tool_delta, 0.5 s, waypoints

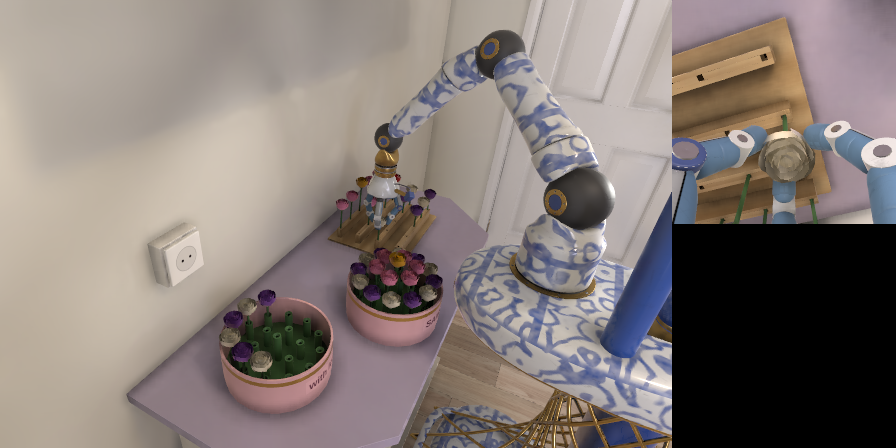R 147 622 1057, -1 100 0, -97 -1 -24, 31, tips 0 -23 146, 22 12 146, -20 12 146. Base. Camera 725, 2 52 86, 100 -3 0

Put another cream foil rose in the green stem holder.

R525532444500501499485t500503499i496498498m504498498
